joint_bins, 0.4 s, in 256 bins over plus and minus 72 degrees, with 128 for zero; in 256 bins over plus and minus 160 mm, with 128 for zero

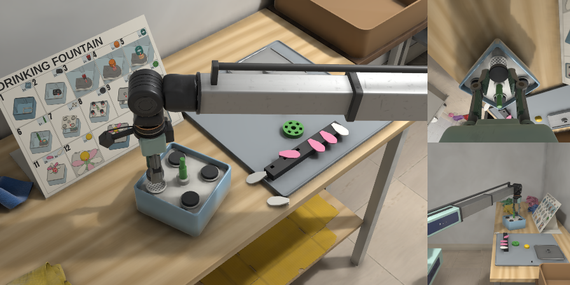R joints 37 94 280 280 0 -94 -12, 865 -607 129, -1 0 -100, -41 -91 1, 36. Torso joints 596. Base. Camera 1320 125 1109, -45 -52 -72, -76 65 0

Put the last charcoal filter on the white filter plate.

128 127 128 128 128 129 128 88 128 128 128 128
